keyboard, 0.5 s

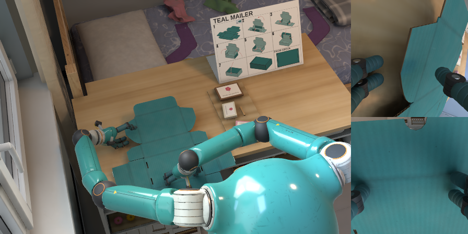R -29 1562 1007, -13 94 32, -96 -3 -29, 93, tips 0 -56 146, 12 54 147, -12 54 147. L -241 1521 1192, 65 56 51, 55 -82 19, 60, tips 0 39 146, 12 -38 147, -12 -38 147. Base. Camera 2374, -3 76 64, 100 3 0

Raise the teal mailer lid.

R> a4 r22 w13 i8 e1 j3 z16 thumb 0 -2 0 L> d37 r6 w9 i2 e2 x1
